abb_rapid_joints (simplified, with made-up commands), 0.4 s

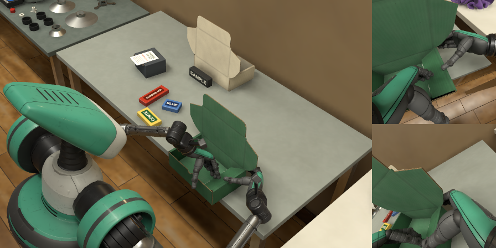R joints 29 29 -13 88 89 -50 24, 596 -118 869, -3 96 -29, 100 0 -9, 93, tips 10 -8 123, 20 95 127, 4 106 125, -13 107 121, -28 104 102. L joints 61 22 -60 104 45 -81 77, 489 -70 856, -25 -43 -87, -96 0 28, 96, tips 15 12 123, 21 -105 124, 4 -105 125, -13 -107 121, -28 -104 102. Torso joints 204. Base. Camera -233 -795 2066, 48 56 -68, 76 -65 1
T_ROB_R: MoveAbsJ [29.2,28.7,-13.3,88.1,88.9,-49.8,24.3], v10, fine, tool0;
T_ROB_R: g_MoveTo 93.5;
T_ROB_R: Set_thumb [10.0,-7.8,122.9];
T_ROB_R: Set_index [19.6,94.9,127.3];
T_ROB_R: Set_middle [3.8,106.5,125.5];
T_ROB_R: Set_ring [-12.9,107.2,121.5];
T_ROB_R: Set_little [-28.2,104.1,101.8];
T_ROB_L: MoveAbsJ [61.4,21.8,-59.6,104.1,44.5,-81.2,77.2], v10, fine, tool0;
T_ROB_L: g_MoveTo 96.0;
T_ROB_L: Set_thumb [15.4,11.8,122.8];
T_ROB_L: Set_index [21.1,-105.5,124.3];
T_ROB_L: Set_middle [4.4,-105.1,125.3];
T_ROB_L: Set_ring [-12.6,-107.1,121.2];
T_ROB_L: Set_little [-28.0,-104.3,102.1];
Set_torso [204.3];
Set_base [0.0,0.0,0.0];

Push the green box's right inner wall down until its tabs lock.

T_ROB_R: MoveAbsJ [22.0,31.0,-9.0,90.8,90.6,-48.6,12.5], v150, fine, tool0;
T_ROB_R: g_MoveTo 96.0;
T_ROB_R: Set_thumb [14.8,-11.5,123.5];
T_ROB_R: Set_index [21.0,105.0,124.6];
T_ROB_R: Set_middle [3.8,106.5,125.4];
T_ROB_R: Set_ring [-13.0,106.7,121.2];
T_ROB_R: Set_little [-28.0,104.8,101.3];
T_ROB_L: MoveAbsJ [61.3,21.7,-59.7,103.8,44.7,-81.2,77.0], v10, fine, tool0;
T_ROB_L: Set_thumb [14.8,12.0,123.1];
T_ROB_L: Set_index [21.1,-105.6,124.3];
T_ROB_L: Set_middle [3.9,-107.2,125.3];
T_ROB_L: Set_little [-27.8,-104.5,101.6];
